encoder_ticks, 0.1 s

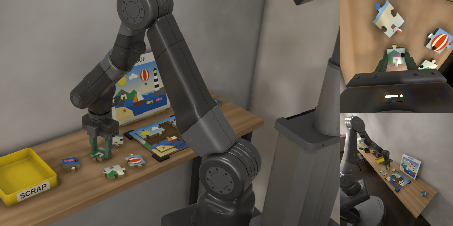R joints -26 44 94 0 42 89, 507 150 20, 0 0 -100, -89 -46 0, 47. Torso joints 418. Base. Camera -574 586 822, 73 -47 -49, -51 -86 5
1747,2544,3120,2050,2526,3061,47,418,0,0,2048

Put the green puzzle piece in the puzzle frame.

1747,2539,3119,2050,2532,3061,41,419,0,0,2048
